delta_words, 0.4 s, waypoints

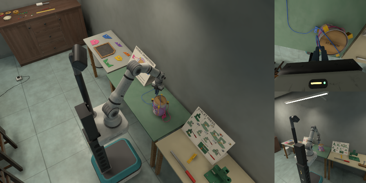R 164 1475 1255, -8 99 -12, 79 -1 -61, 7. Base. Camera 1718, -1 76 66, 100 2 0

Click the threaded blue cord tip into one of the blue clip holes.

R left 35 down 2 away 21 tipaway 10 cw 33 tipright 13 close 7 B500500500
